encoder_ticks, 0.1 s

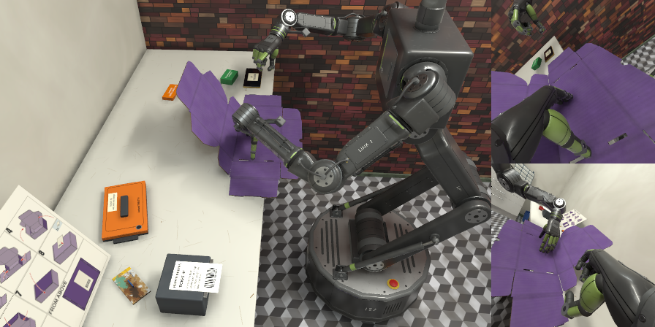R joints 25 58 -18 101 106 -59 -48, 479 -246 932, 19 36 -91, 45 80 41, 30, tips 16 16 107, 16 78 107, 6 44 74, -10 40 66, -22 39 59. L joints 45 20 -42 82 71 -82 -50, 490 45 817, 0 0 -100, -2 100 0, 96, tips 15 12 123, 21 -105 125, 4 -106 125, -13 -107 122, -28 -104 102. Torso joints 395. Base. Camera 379 1098 1711, 10 -73 -68, -99 -11 -2
2337,2707,1840,3196,3248,1372,1502,30,16,16,107,16,78,107,6,44,74,-10,40,66,-22,39,59,2558,2271,1569,2984,2854,1120,1482,96,15,12,123,21,-105,125,4,-106,125,-13,-107,122,-28,-104,102,395,0,0,2048

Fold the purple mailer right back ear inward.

2338,2706,1839,3194,3248,1372,1502,30,16,16,106,17,78,108,6,43,75,-10,40,66,-21,39,60,2553,2268,1567,2974,2852,1128,1472,96,15,12,123,21,-106,124,4,-106,125,-13,-107,122,-28,-104,102,395,0,0,2048
